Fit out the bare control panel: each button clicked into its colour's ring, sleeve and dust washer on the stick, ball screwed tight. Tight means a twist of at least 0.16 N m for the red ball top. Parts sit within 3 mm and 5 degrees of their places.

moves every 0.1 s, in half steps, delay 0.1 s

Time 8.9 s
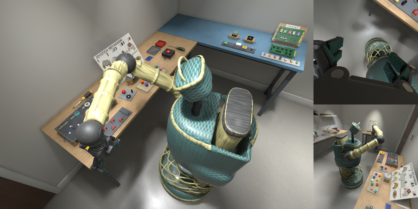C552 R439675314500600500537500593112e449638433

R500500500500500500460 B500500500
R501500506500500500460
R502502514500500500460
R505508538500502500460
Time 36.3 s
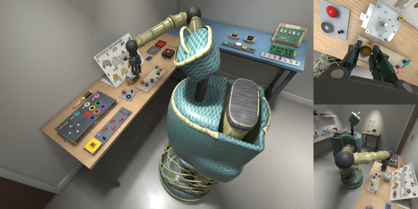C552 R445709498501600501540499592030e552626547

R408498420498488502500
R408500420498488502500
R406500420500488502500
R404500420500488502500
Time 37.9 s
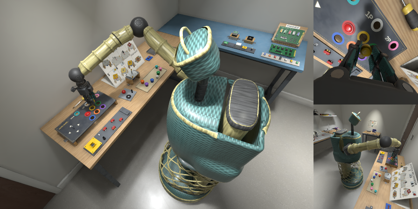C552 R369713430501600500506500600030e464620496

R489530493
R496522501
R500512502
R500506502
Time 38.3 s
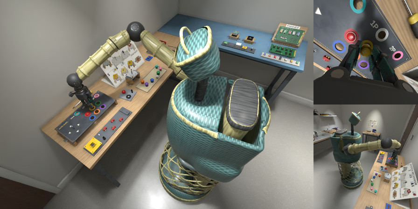C552 R366719428500600500504500600030e460625494

hold
R500500500
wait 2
R500502500
R502504502
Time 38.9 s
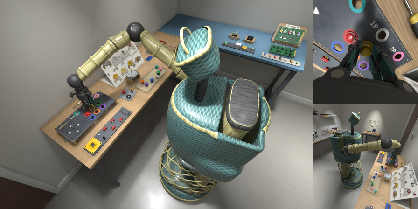C552 R365720428500600500504500600030e460625494

R502506502
R502508500
R500512498
R500512498
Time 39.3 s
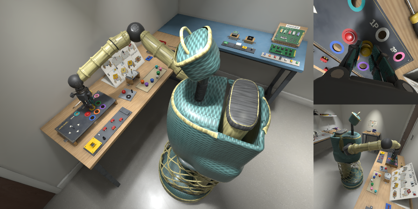C552 R366722428500600500504500600030e460626494

R500510500
R502510500
R500510500
R500512500
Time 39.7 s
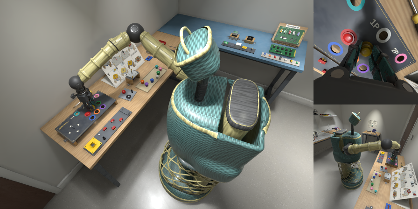C552 R366724428500600500504500600030e459627494

R500512500e497500496
R502512500
hold
R500504498
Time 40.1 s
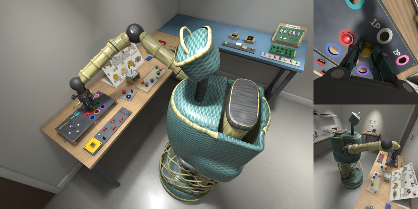C552 R366727428500600500504500600030e458627494

hold
hold
R502498500500500500510
R502498500500500500506
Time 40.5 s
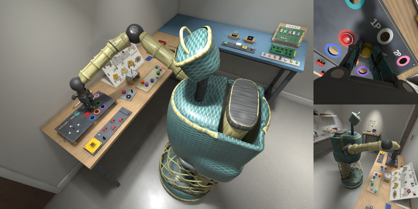C552 R366727428500600500504500600030e458628494

hold
R500494500
R500486500500500500464
R500484500
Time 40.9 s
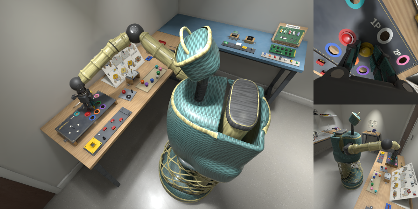C552 R366726428500600500504500600033e458627494

hold
hold
hold
R500504500
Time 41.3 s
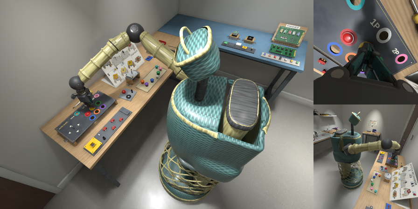C552 R366725428500600500504500600000e459627494

R500510498
R500518498
R500522500
R500532500
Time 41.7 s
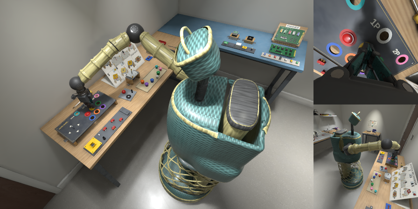C552 R366726428500600500504500600000e459627494

R500538500
R500540500
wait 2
R500534500
R500526500500500498537
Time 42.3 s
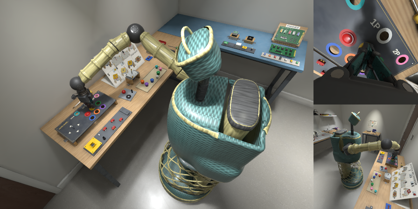C552 R366726428499600501504499600000e458628494

R502500502500502498500
R511474509500506498500
R543460535498514500500e545460532
R575458561498524500500
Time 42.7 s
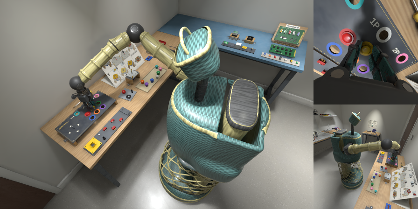C552 R366724429500600501506499600044e460626495

R595474574500528500500
R595488576500530500500
R597494578500530498500
R600494579500530498500e595474564
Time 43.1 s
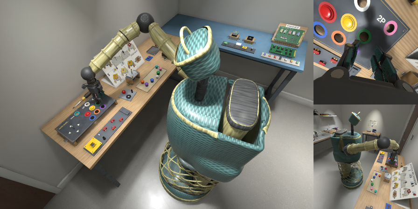C552 R384718443499600500525500597043e477617509

R599498577500530498500e597476558
R599500577500532498500
R597500578500530498500
R597498578500530498500
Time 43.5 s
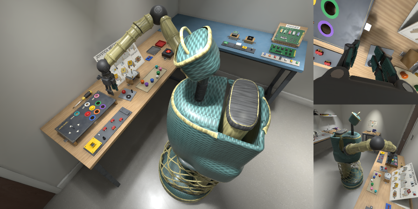C552 R405718461499600500547501588043e499612523

R597500578502530498500
R597500578502530498500
R599500577500530498500e619510542
R597500578500530498500e622518540
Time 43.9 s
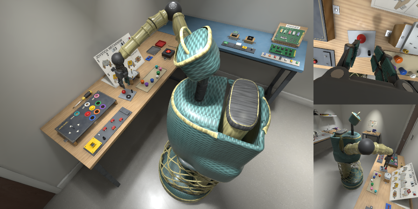C552 R426718478499600500565501576043e523614535

R598500580502530498500
R597500578502530498500
R597498578502530498500
R597500578502530498500
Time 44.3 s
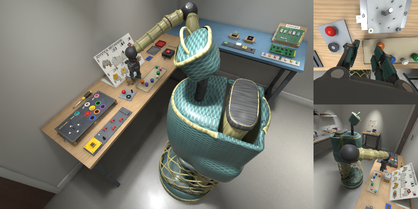C552 R447718496499600500580501560043e551620544

R591500573502528498500
R584502569502528498500
R568502555502522498500
R550502540502516498500
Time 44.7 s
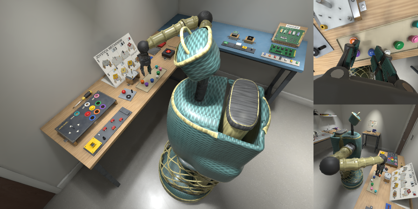C552 R467718512499600500591501541043e580640550

R537502531502512498500
R534502530502512498500
R537502531502512498500
R539506533502512498500
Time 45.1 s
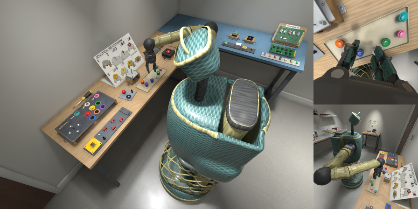C552 R476718520499600500595501531043e593660552

R539508533502512498500e529646494
R541510533502514498500e530622486
R539516531502514498500e530590482
R534522526502512498500e528562482
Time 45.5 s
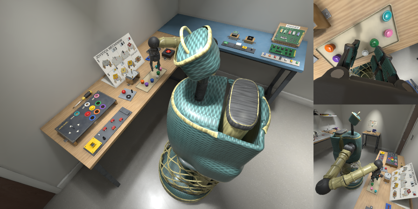C552 R485720527499600500597501522043e600691551

R518522516e519526489
R507520505e509504495
R500510500e504490499
R500504498e506484501
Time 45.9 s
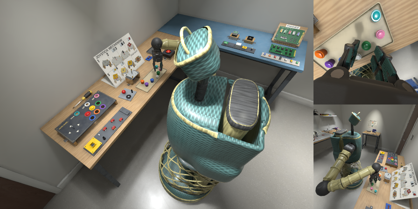C552 R489725531500600500599500517043e604700548

hold
hold
hold
R502512502e506502497
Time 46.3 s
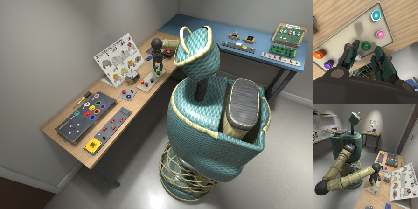C552 R489725531500600500599500517043e605698548

R503526504e514496496
R503536504e516492496
R502536502e512490496
R500526498e506498497
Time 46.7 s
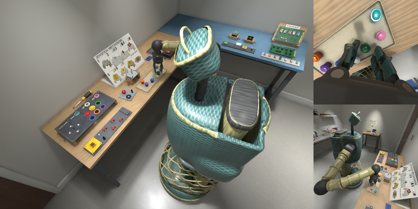C552 R490730532500600500599500517043e607697547

R500512498e506500499
R500504498
hold
hold
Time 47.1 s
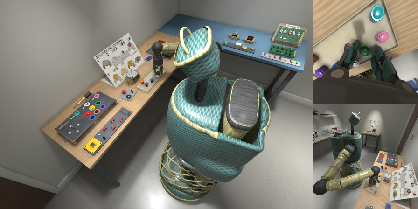C552 R490734532500600500598500517043e608696547

R500500500500500500460
R500500500500500500460
R500500498500500500460
hold
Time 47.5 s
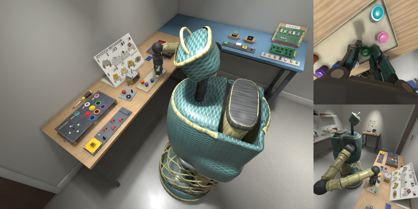C552 R490734532500600500598500517031e608696547

hold
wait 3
R500494500
R500484500
R498460498500498500500
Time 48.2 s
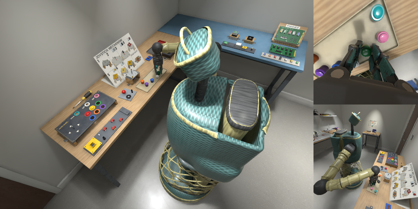C552 R490734532500600500598500517030e608696547

R491438493500494500500
R466424474500482500500
R441426453500474500500
R423446440500472500500
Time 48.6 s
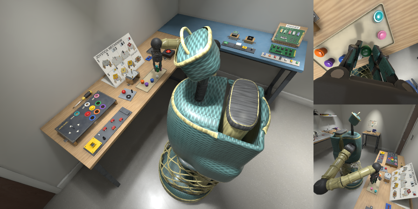C552 R487722529500600500597500524030e603688550

R418466434500472500500
R416480433500472500500
R412488429498470502500
R407494428498470502500
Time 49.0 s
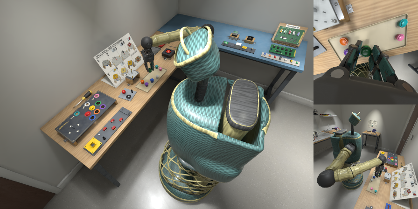C552 R470714516501600501590499544030e584658554

R401498423498470502500
R396500419498468502500
R396500419498466502500
R399500423498468502500
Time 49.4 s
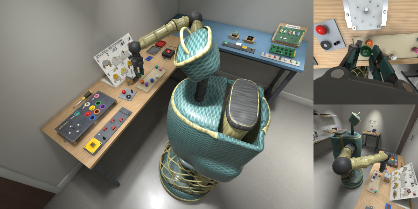C552 R449713499500600501578499563030e556634550

R399500423498468502500
R398500421498468502500
R396500419498468502500
R397502421500466502500
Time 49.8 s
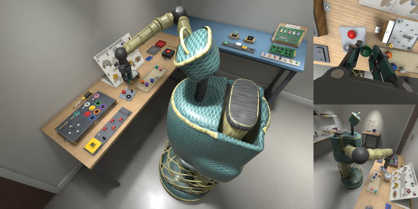C552 R427713482500600501560499580030e527623541

R397502421500466502500
R397502421498468502500
R397502421498468502500
R401504425500468502500
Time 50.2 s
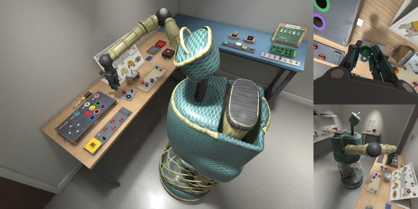C552 R405713464500600500539499592030e501621529

R404504428500470502500
R410506433500472502500
R422510442498476502500
R437516452498480502500
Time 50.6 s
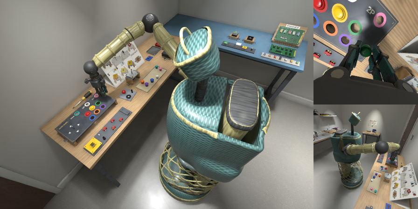C552 R385713448501600501517499599030e480624515

R451522464500484502500
R469524478500488502500
R487524490
R498518498
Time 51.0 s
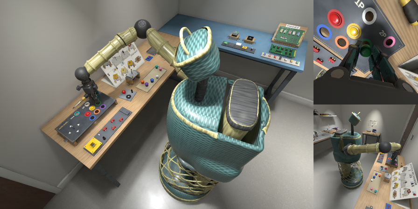C552 R374718439500600500504500600030e469628508

R500510502
hold
hold
hold
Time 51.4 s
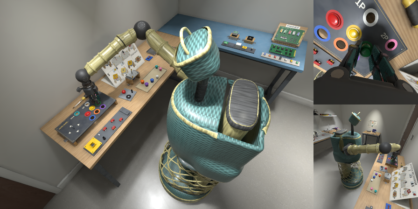C552 R374720439500600500504500600030e468630508

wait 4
R502502500
R502504500
R502506500
R500510500
R500512500
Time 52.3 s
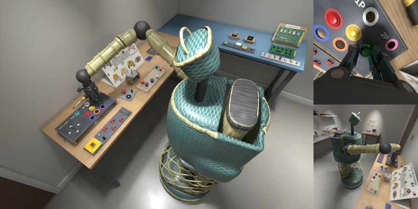C552 R374721439500600500504500600030e468630508

R500512500
R502510498
R502510498
R500510500
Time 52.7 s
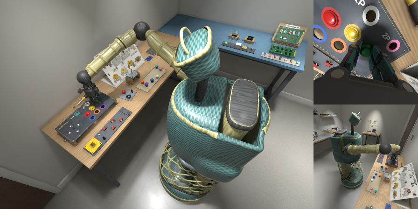C552 R374724439500600500504500600030e468631508

R500512500
R500512500
R500510500
R500506500
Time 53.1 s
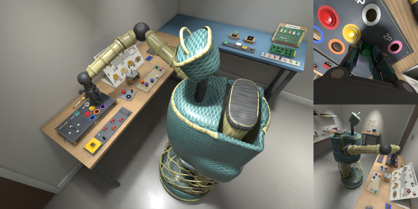C552 R374727439500600500504500600030e467633508

hold
hold
R502500500500500500510
R500500500500500500506
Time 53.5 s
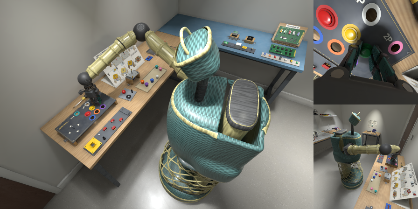C552 R374727440500600500504500600030e467633508

R500500500
hold
hold
R500494498
R500484498500500500464
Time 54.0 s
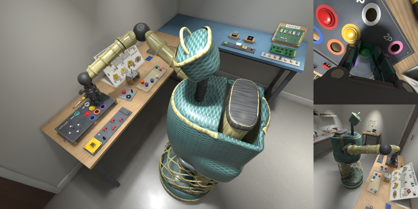C552 R374727440500600500504500600036e467633508

R500482500
hold
R500498500
hold
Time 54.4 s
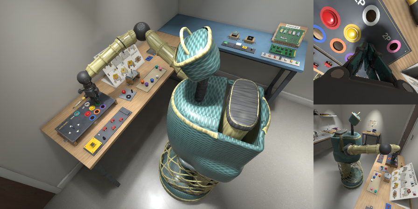C552 R374725439500600500504500600000e467632508

R500504498
R500510498
R500518500
R502526500
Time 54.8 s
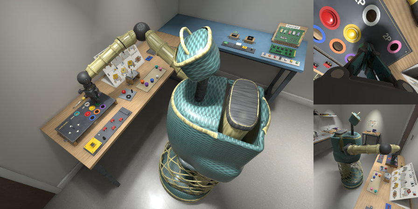C552 R374725439500600500504500600000e467632508

R502534500
R500542500
R502542500
hold
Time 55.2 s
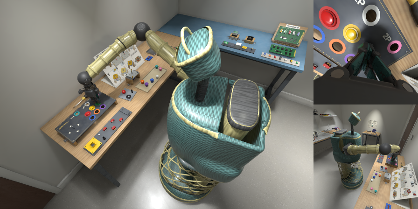C552 R374726439499600500504500600000e467633508

hold
R502538500
R502528500500500498537
R504502501500502498500
R513476510
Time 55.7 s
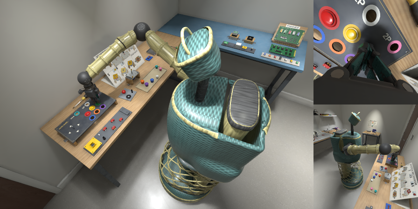C552 R374726439499600500504500600002e467633508

R546462530500506498500
R582456552500512500500
R604474565500514500500e594468570
R606488568498514500500e600476569
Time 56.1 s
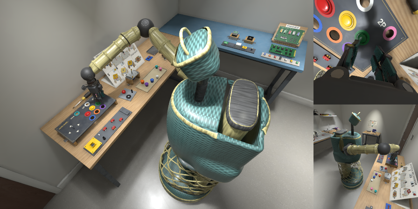C552 R383720446500600501509499600043e477628515

R606494566498514498500
R610496568500516498500
R610498568502516498500
R610500568500514498500
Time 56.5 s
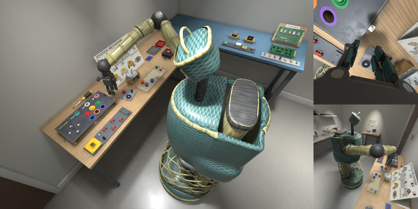C552 R406718461499600500520500598043e499624531

R608500568500514498500
R608498568500516498500
R608500566500514498500
R608500568502514498500
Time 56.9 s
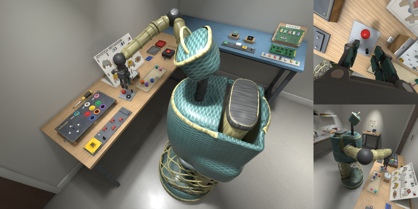C552 R429718476499600500531501595043e526628543

R606500568502514498500
R604502567502514498500
R601504563502514498500
R595506560500514498500
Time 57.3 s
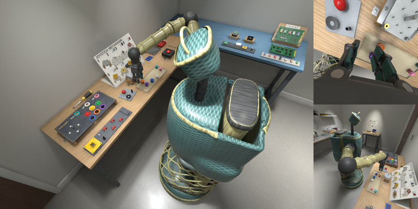C552 R452718492499600500541501591043e556639552

R584510553500512498500
R571514547502510498500
R553520535502508498500
R539524523502506498500
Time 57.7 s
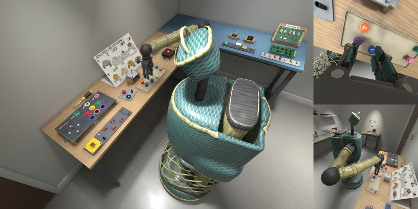C552 R471720504499600499549501587043e581658554

R520524513
R507520505
R500512500
R500506498
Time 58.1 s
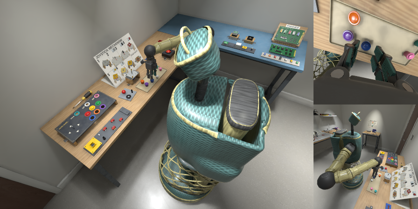C552 R476725507499600500551500586043e588666554

hold
hold
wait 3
R498498498
hold
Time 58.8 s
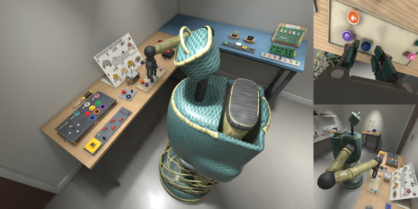C552 R476726507500600500551500586043e588666554

hold
hold
R498512500
R496526503
R496536503
